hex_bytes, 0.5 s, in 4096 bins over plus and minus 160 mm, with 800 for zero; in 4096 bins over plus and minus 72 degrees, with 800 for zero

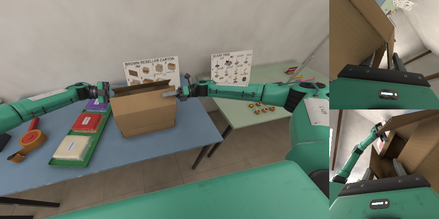R 1 441 482, -98 13 -13, 2 79 62, 54. L -232 441 509, 98 13 12, 2 -78 62, 54. Base. Head -11 49. Camera 698, 0 75 66, 100 0 0

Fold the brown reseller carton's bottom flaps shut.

80968F6308037FE72A4AE7F097762F7FD8017234A4800800800800800
